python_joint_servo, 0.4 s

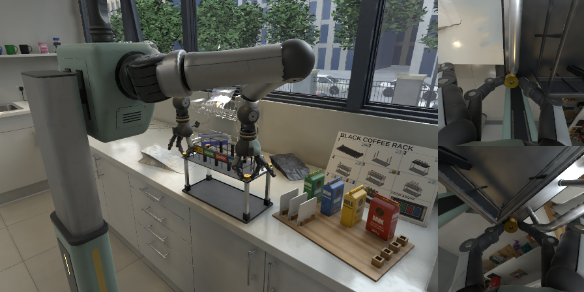R joints 105 57 -124 126 -68 -6 -168, 404 -284 203, 0 0 -100, 80 -60 0, 23, tips 0 -20 144, 23 96 135, 0 20 147, -23 95 136. L joints 102 21 -118 122 -63 -3 -85, 393 74 203, 0 -1 -100, -4 -100 1, 21, tips 0 21 144, 23 -95 135, 0 -17 146, -23 -94 136. Torso joints 869. Base. Camera -325 -874 661, 66 67 -34, 71 -71 -2
right.servo_j([1.838, 0.994, -2.167, 2.196, -1.185, -0.096, -2.927])
right.gripper.move(0.023)
right.move_thumb(0.000, -0.020, 0.144)
right.move_index(0.023, 0.096, 0.135)
right.move_middle(0.000, 0.020, 0.147)
right.move_ring(-0.023, 0.095, 0.136)
left.servo_j([1.779, 0.359, -2.061, 2.124, -1.105, -0.050, -1.478])
left.gripper.move(0.021)
left.move_thumb(0.000, 0.021, 0.144)
left.move_index(0.023, -0.095, 0.135)
left.move_middle(0.000, -0.017, 0.146)
left.move_ring(-0.023, -0.094, 0.136)
torso.move(0.869)
base.move(0.000, 0.000, 0.000)

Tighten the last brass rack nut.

right.servo_j([1.843, 0.989, -2.175, 2.193, -1.176, -0.094, -2.741])
right.gripper.move(0.003)
right.move_thumb(0.000, -0.008, 0.140)
right.move_index(0.023, 0.089, 0.139)
right.move_middle(0.000, -0.002, 0.138)
right.move_ring(-0.023, 0.088, 0.140)
left.servo_j([1.791, 0.354, -2.077, 2.122, -1.086, -0.042, -1.688])
left.gripper.move(0.003)
left.move_thumb(0.000, 0.009, 0.140)
left.move_index(0.023, -0.088, 0.140)
left.move_middle(0.000, 0.002, 0.139)
left.move_ring(-0.023, -0.087, 0.140)
